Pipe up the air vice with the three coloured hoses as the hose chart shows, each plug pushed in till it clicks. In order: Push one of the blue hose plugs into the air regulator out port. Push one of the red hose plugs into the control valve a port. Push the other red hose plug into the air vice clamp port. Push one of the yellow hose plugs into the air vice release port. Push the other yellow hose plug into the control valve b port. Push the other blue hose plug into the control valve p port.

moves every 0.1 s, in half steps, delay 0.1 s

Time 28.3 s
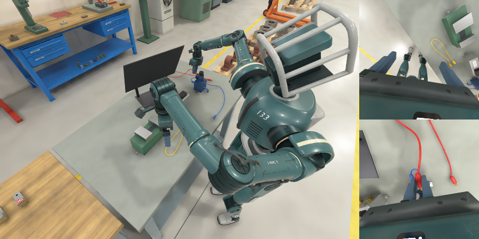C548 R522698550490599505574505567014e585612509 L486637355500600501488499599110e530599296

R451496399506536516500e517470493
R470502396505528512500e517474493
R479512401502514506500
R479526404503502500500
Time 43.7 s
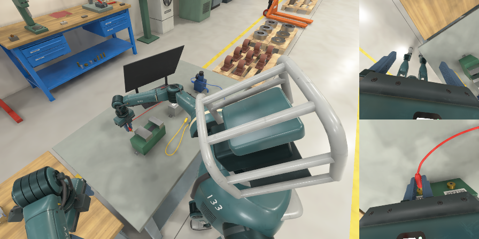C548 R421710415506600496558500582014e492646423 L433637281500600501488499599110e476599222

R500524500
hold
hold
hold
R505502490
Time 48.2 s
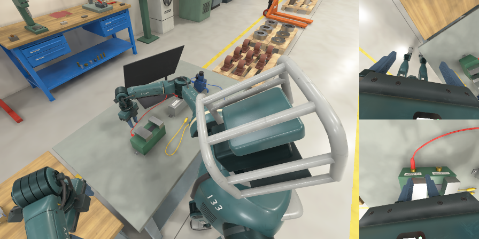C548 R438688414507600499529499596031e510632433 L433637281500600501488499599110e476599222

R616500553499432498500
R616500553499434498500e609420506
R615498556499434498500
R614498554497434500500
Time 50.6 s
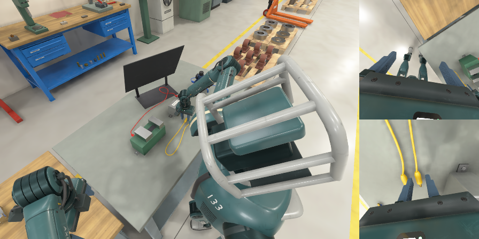C548 R507721447503600508408500538031e555611430 L433637281500600501488499599110e476599222

R501514502
hold
hold
hold
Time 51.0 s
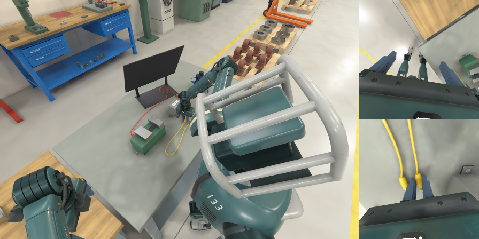C548 R507723448503600508408500538014e554611431 L433637281500600501488499599110e476599222

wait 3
R499474498500504500500
R496446498500510500500e529482485
R493418495500530500500e540476478
R482412486500550500500e531476481
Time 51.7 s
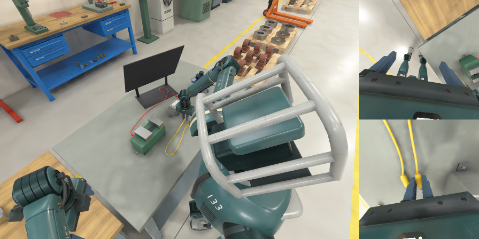C548 R507715447503600508410500544014e559608428 L433637281500600501488499599110e476599222

R455434476500558500500e496490498
R425464470499560498500e461512519
R405486480499562498500e434530531
R397498495502562499500e423540533
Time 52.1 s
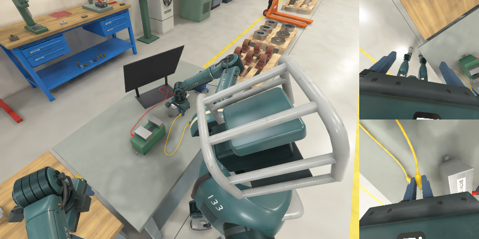C548 R496703442506600505437500577014e553609430 L433637281500600501488499599110e476599222

R394502503502562499500
R393500509501562502500
R396500509501560502500
R395500507501560502500
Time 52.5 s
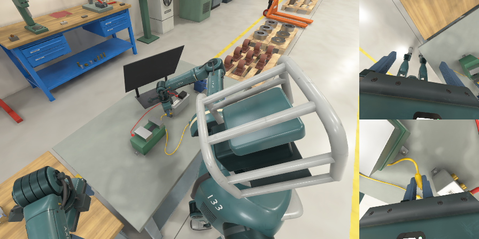C548 R473703443508600502478500597014e535619435 L433637281500600501488499599110e476599222

R394502500501560502500
R394502492503562500500
R396502479503562500500
R403506468501560502500
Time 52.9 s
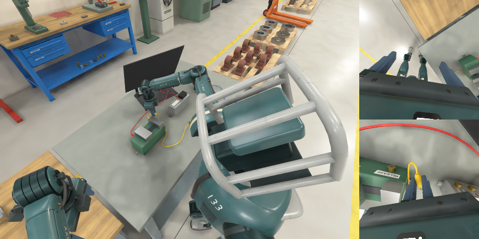C548 R451703442509600498522500598014e516629435 L433637281500600501488499599110e476599222

R420524467501554502500
R442540474500546500500
R468546485500528500500
R488540495501510502500
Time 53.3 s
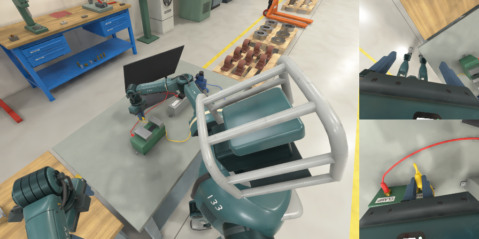C548 R435709436508600495556500583014e503637431 L433637281500600501488499599110e476599222

R499522498501502502500
R500506500
R500500500
hold
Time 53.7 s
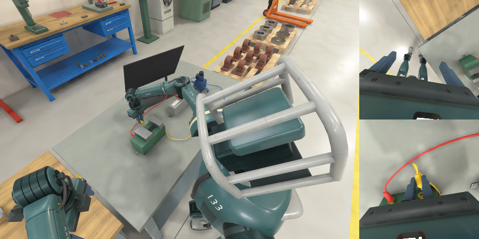C548 R435713436507600496558500581014e503638430 L433637281500600501488499599110e476599222

hold
R506504489
R511506479
R516506478
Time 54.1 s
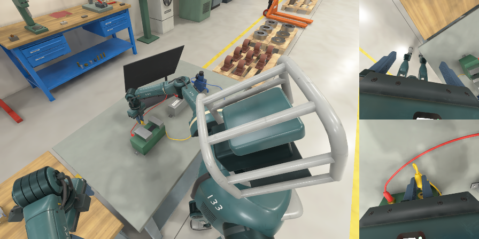C548 R436714434507600496558500582014e504637431 L433637281500600501488499599110e476599222

R517506483
R514504488
R509500492
R509498492
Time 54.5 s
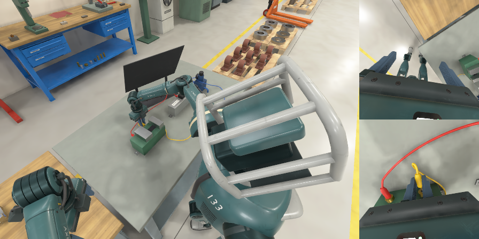C548 R438714431507600496558500582014e506636432 L433637281500600501488499599110e476599222

R511500491
R509500495
R506500495
hold
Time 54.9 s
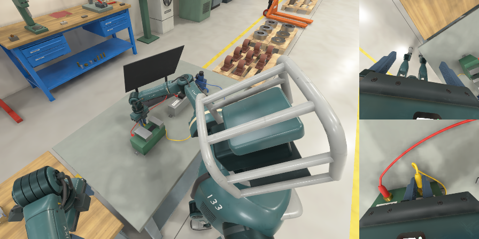C548 R440715430506600496558500582014e508635432 L433637281500600501488499599110e476599222

hold
R509498492497500497500
R517498485496500495500
R523500480493500492500
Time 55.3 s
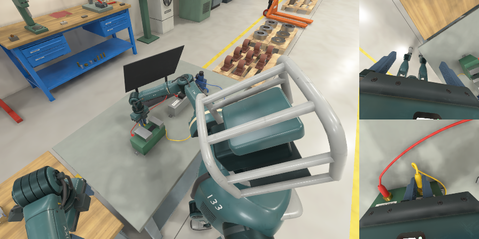C548 R441715430507600496558500582014e508635432 L433637281500600501488499599110e476599222

R524500479494500490500
R524500479
R515498487496500495500
R505498493499500498500
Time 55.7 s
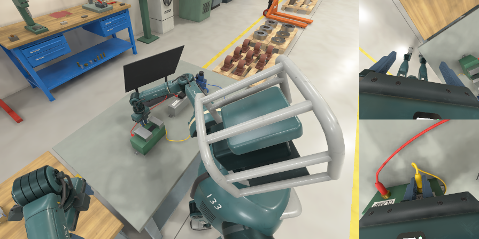C548 R442715429508599495558500581014e509635433 L432637282500600501488499599110e476599222

R493498501501500502500
R491496502
hold
hold
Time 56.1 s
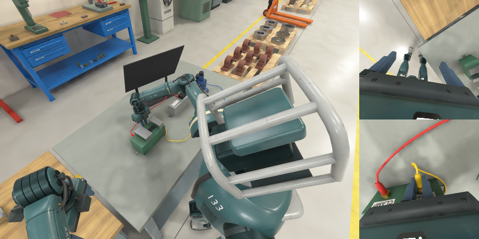C548 R442715429508600495558499581014e508635432 L433637281500600501488499599110e476599222

hold
R493496501500500503517
R494496500
R497498500501500502500
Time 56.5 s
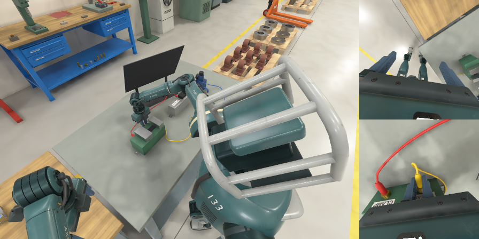C548 R441715429508600495558500581022e508635432 L433637281500600501488499599110e476599222

hold
hold
hold
hold
R500472500500496500500
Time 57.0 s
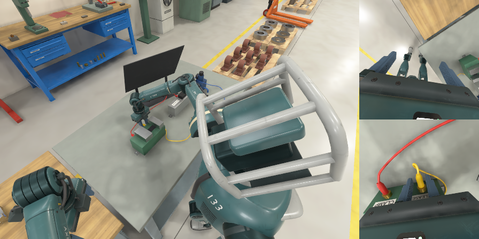C548 R441715429507600495558499581031e509635432 L433637281500600501488499599110e476599222

R500442500500486500500
R504414499501466502500
R509400495500448503500
R521396487500438503500
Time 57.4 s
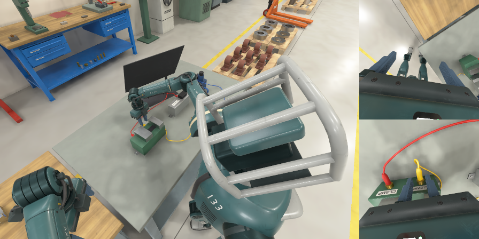C548 R442701428507600497543499590031e513631434 L433637281500600501488499599110e476599222

R534406478500436500500
R561438470500436500500
R586470467498436501500e580466509
R602490485498436501500e599466503
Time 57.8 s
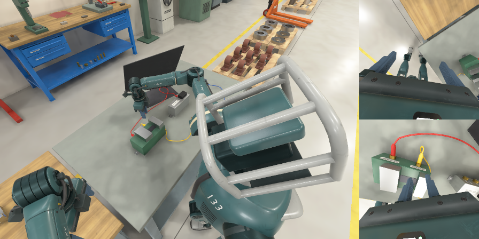C548 R452684424506600501497499600031e525624436 L433637281500600501488499599110e476599222

R606498508498436501500
R606502524497436500500
R604502534496436501500
R601500539497436503500e611468466
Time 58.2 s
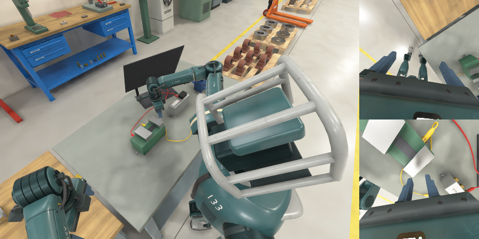C548 R474684426504600503452499588031e549615433 L433637281500600501488499599110e476599222

R601500545498436501500e606480460
R599504546497436500500e595486456
R598508547497436500500e588488452
R593518546497436500500e578496453
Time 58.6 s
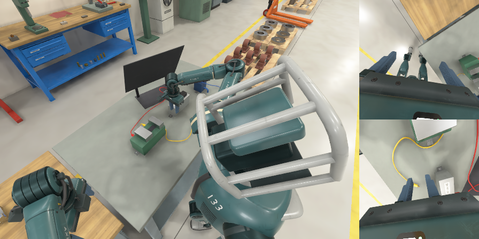C548 R495684435501600503417500556031e570612423 L433637281500600501488499599110e476599222

R592532544498434501500
R581554538497434500500
R569570533497436500500
R545578521497442500500e510524496
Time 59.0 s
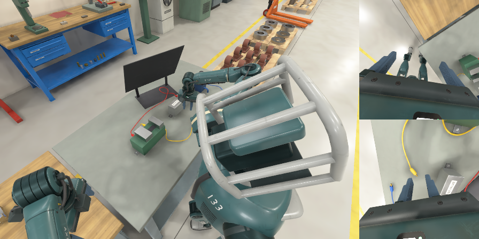C548 R514693444500600501401500512031e580614416 L433637281500600501488499599110e476599222

R526576512500450500500e500528506
R510564505500468500500e488512513
R504546502e478492517
R501524502e484490512
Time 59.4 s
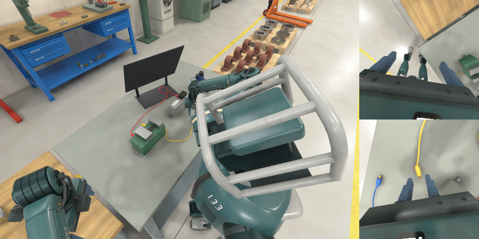C548 R519708446499600500402499482031e578616418 L433637281500600501488499599110e476599222

Re493494504
R500500500500500500500
hold
hold
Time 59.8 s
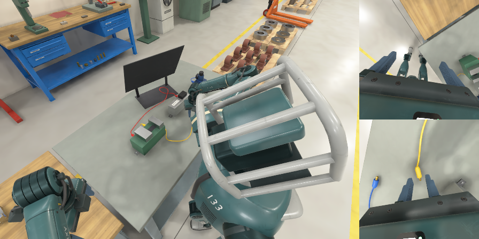C548 R519710446499600500402499482031e577616419 L433637281500600501488499599110e476599222

R500518500
R500538500
R498550501
R498550501
